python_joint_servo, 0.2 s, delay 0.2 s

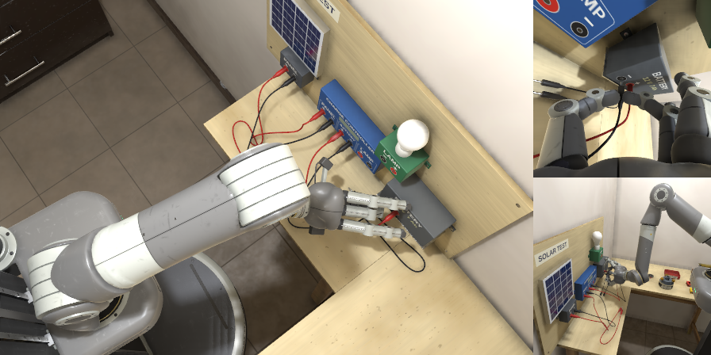R joints 15 54 15 129 52 -89 45, 645 -120 134, 82 -44 -38, 6 -58 81, 3, tips 0 -16 159, 30 94 177, 0 11 161, -30 94 177. Torso joints 844. Base. Camera 272 -275 1388, 15 26 -95, 85 -52 0
arm.servo_j([0.258, 0.945, 0.254, 2.254, 0.907, -1.555, 0.782])
arm.gripper.move(0.003)
arm.move_thumb(0.000, -0.016, 0.159)
arm.move_index(0.030, 0.094, 0.177)
arm.move_middle(0.000, 0.011, 0.161)
arm.move_ring(-0.030, 0.094, 0.177)
torso.move(0.844)
base.move(0.000, 0.000, 0.000)

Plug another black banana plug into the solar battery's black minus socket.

arm.servo_j([0.256, 0.947, 0.254, 2.246, 0.906, -1.548, 0.776])
arm.gripper.move(0.000)
arm.move_thumb(0.000, -0.006, 0.153)
arm.move_middle(0.000, -0.005, 0.150)
arm.move_ring(-0.030, 0.094, 0.176)
